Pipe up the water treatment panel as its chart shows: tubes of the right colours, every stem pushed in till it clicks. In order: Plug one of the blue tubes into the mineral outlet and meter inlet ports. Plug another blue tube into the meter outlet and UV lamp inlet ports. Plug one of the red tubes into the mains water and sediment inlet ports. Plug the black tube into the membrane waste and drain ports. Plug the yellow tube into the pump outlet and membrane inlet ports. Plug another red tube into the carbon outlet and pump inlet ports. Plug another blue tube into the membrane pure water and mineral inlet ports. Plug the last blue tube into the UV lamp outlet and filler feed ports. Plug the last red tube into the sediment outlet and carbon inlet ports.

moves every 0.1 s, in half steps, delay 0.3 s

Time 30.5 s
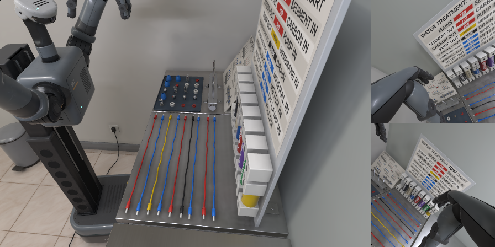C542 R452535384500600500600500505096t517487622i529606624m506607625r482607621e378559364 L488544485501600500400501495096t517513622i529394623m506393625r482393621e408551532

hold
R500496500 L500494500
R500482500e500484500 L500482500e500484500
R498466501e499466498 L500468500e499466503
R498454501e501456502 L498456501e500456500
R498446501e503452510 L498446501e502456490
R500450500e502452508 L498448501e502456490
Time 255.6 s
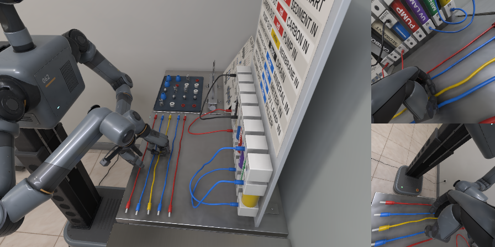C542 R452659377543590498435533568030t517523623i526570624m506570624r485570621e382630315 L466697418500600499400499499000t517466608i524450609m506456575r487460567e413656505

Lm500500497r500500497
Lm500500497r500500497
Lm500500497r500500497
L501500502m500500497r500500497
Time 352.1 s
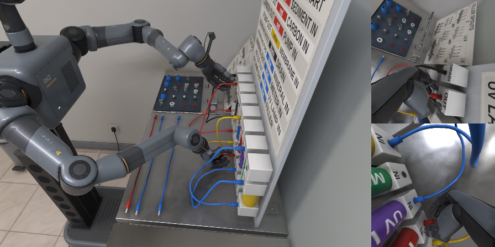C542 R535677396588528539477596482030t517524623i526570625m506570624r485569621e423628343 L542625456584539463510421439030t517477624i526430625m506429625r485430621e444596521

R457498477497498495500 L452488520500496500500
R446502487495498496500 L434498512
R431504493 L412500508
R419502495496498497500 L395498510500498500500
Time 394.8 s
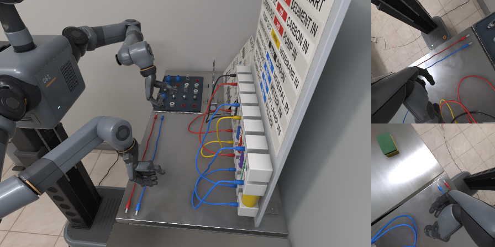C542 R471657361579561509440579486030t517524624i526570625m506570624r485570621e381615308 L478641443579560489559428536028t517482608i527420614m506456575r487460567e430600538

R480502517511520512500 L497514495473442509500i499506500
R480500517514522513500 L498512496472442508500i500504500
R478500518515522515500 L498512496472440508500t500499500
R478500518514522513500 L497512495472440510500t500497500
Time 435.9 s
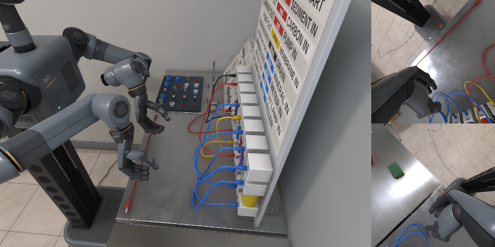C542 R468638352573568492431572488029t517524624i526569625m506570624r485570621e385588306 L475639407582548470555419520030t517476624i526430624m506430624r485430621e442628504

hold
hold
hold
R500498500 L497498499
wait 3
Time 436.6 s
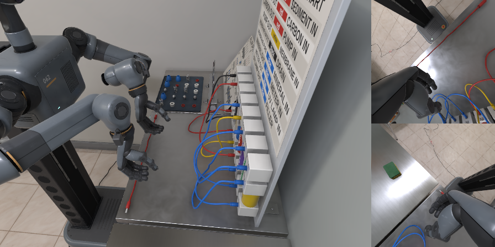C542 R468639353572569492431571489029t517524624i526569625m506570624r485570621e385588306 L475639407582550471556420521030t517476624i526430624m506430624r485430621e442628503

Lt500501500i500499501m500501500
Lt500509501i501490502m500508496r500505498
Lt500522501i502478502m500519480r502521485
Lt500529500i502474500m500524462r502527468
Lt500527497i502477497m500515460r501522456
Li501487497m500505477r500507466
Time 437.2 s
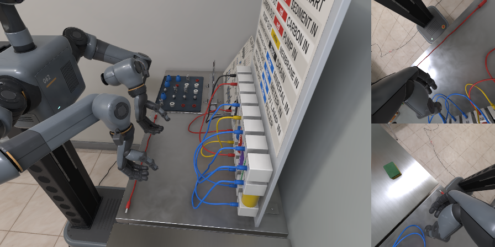C542 R468639353572569492431571489029t517524624i526569625m506570624r485570621e385588306 L475639407582550471556420521032t517478624i526427626m506433623r485431620e442628503

Lm500502492r500502483
Lm500500495r500501494
Lm500500496r500500496
hold
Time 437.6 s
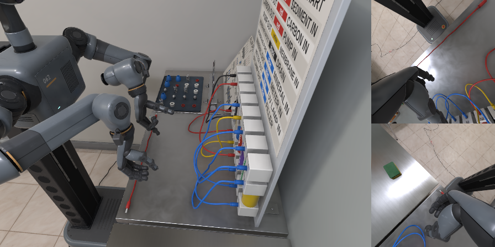C542 R468639353572569492431571489029t517524624i526569625m506570624r485570621e385588306 L475639407582550471556420521067t516510623i529397624m506456579r487460575e442628503

Lt501491502i500502501
L498500501498498501500t500486502i499508501
L499500503496494502500t500484498i499511501
R498502501501502502500 L499504507491480505500t500489494i499512500
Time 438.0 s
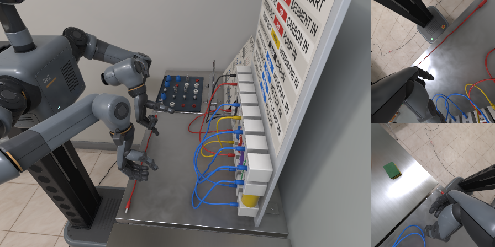C542 R468639353572569492431571489029t517524624i526569625m506570624r485570621e385588306 L475639407582550471556420521071t516513622i529395624m506456575r487460567e442628503

R497502504503504501500 L498508513481466507500t500490488i499511494
R495504507505504502500 L498512517476454510500t500489486i499512488
R489506510506506503500 L498512522472444512500t500489490i499511485
R487510514507510505500 L498512522471440513500t500489495i499510490e466546500
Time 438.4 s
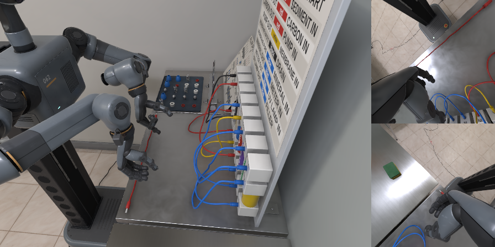C542 R468639353572569492430571490029t517524624i526569625m506570624r485570621e385588306 L475639408583551475556422528046t517495621i528407625m506456575r487460567e441629503

R485514519510514506500 L498514522468442512500t500490499i499510496e462548500
R481518524513518507500 L498514522468442512500t500496500i499510499e462544500
R477518525515518508500 L500512522470440511500t500499500i499505500e462538497
R475518526518520509500 L500512522471440513500i499505500e463536494
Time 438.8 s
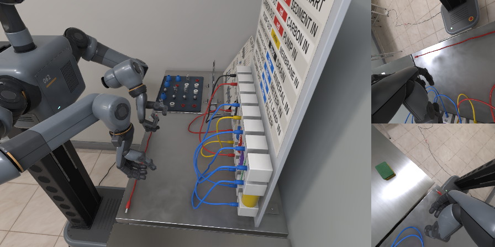C542 R466641355569571491428570497029t517524624i526569625m506570624r485570621e385589306 L474642413583556498544437563024t517481608i527424610m506456575r487460567e435638504

R475520526519522510500 L500514522471442513500t500499500e462536493
R475522526517520511500 L498516522471442513500t500498500
R476522528516520510500 L494520519470442511500t500496500
R475520529518522509500e496500500 L485532515470440511500t501497499i500504498m500500499r500500499
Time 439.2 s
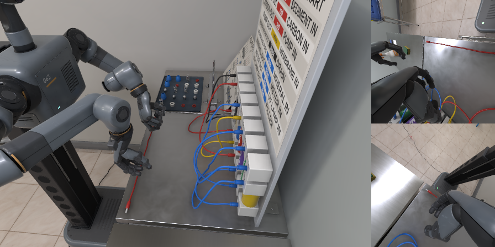C542 R461645360564576490425565515029t517524624i526569625m506570624r485570621e385590306 L474646419572566519514459590015t517476608i526433609m506456575r487460567e426647504

R475520529518522509500e489496497 L473542509471440513500t500499500i500501500m500499500r500501500
R474520527518520509500 L464548505471442513500t500499499i500502499m500500499r500500499
R475520526519520510500 L463552503471442513500t500499500i500498501m500500501r500500501
R477520525517520511500 L463552503470442511500
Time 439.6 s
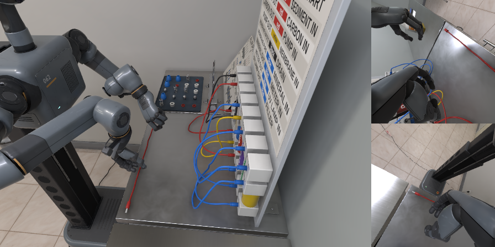C542 R455650367556582491425555536029t517524624i526569625m506570624r485570621e385591306 L472651424553579530475481595010t517473607i525436609m506456575r487460567e416655501

R477520525516518510500 L462554504470442511500
R478518523515516508500 L462554504469440514500
R481514519513514507500 L462554504469440514500r500500499
R485512515509512504500 L463554506471442513500e429508498
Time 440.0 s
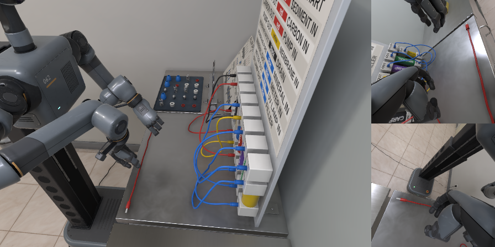C542 R450655373549587494429544554029t517524624i526569625m506570624r485570621e383592305 L464663425530591529436497577009t517472607i526436609m506456575r487460567e401663498

R491508509506510503500 L463554506471444513500e444502509
R495506507 L468548508474450511500e444500504
R498504505503502501500 L474538507480458510500e448500495
Re497508499 L483524502488474506500e472500499
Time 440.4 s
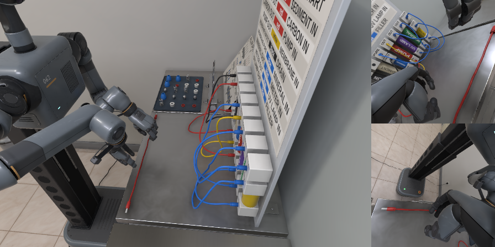C542 R446658377544590497433535565029t517524624i526569625m506570624r485570621e381592305 L456674426512598518411503546009t518472607i526436609m506456575r487460567e383667496

L491510500495490503500e496500509
R500500500 L498502501e504500507
Le504500503
L501500502500500500500
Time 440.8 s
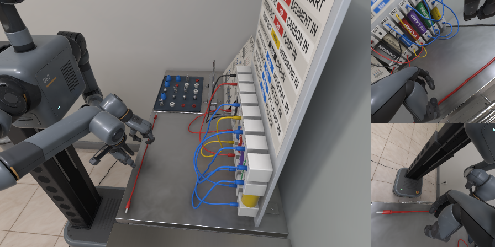C542 R445659378543590497435533569029t517524624i526569625m506570624r485570621e380593305 L449683427500600502401500512009t517472607i526436609m506456575r487460566e373667496

L500500500
hold
hold
hold
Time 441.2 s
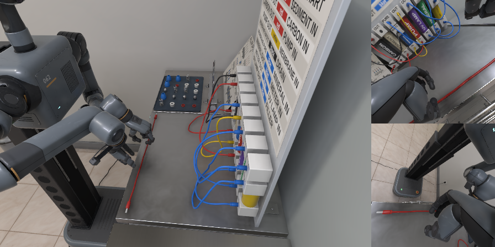C542 R445659378543590498435533569029t517524624i526569625m506570624r485570621e380593305 L448684427500600500400500510009t518472607i526436609m506456575r487460566e374667497

L501504497
L500510491
L500526478
L499540469e514500497
L500540475e516500505
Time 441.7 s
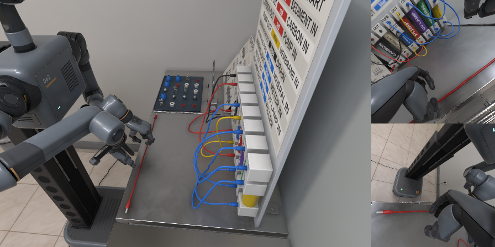C542 R445659378543590498435533568029t517524624i526569625m506570624r485570621e380593305 L448685426500600500400500510009t518472607i526436609m506456575r487460566e374667497

L502536486e507500505
L502530495
L500524500
L498516501
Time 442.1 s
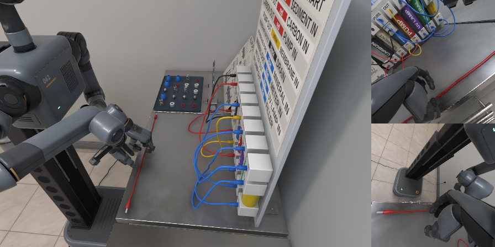C542 R445659378543590498435533569029t517524624i526569625m506570624r485570621e380593305 L448692421500600501401500510009t518472607i526436609m506456575r487460566e376667496

L498508501
hold
L500502500498500501500
hold
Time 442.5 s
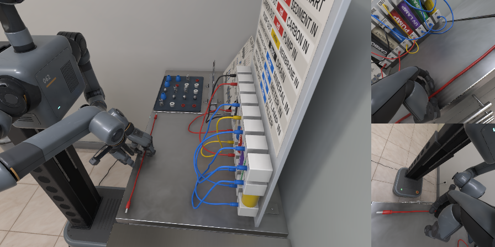C542 R445659378543590498435533568029t517524624i526569625m506570624r485570621e380593305 L449697420500600500401500510009t518472607i526436609m506456575r487460566e376667497

L500502500500500500500
hold
hold
Lt500496500i500504500
hold
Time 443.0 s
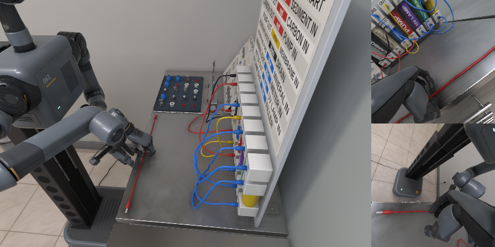C542 R445659378543590498435533569029t517524624i526569625m506570624r485570621e380593305 L449697420500600500400500510009t518472607i526436609m506456575r487460566e376667497

Lt500496500i500504500
L498502501i500504500
Li500504501
Lt500498501i500504501
L500502500t500497501i500504501
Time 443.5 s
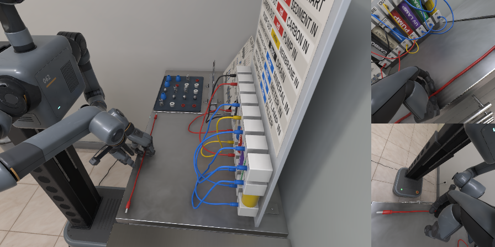C542 R445659378543590498435533569029t517524624i526569625m506570624r485570621e380593305 L449697420500600500401500510003t518468607i525440608m506456575r487460566e376667497

Lt500497500i500505500
R500500500 Lt500496500i500505500
Li500505500
Lt500496500i500505499
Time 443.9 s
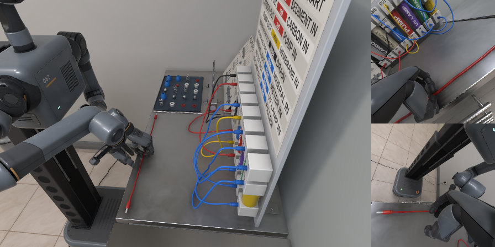C542 R445659378543590498435533569029t517524624i526569625m506570624r485570621e380593305 L448697420500600500401500510000t518465608i525446609m506456575r487460566e376667497

Lt500497498i500503498m500500499
Lt501492496i500508495m500500497r500500498
Lt501487493i499512492r500500497
Li499512492m500500497r500500497
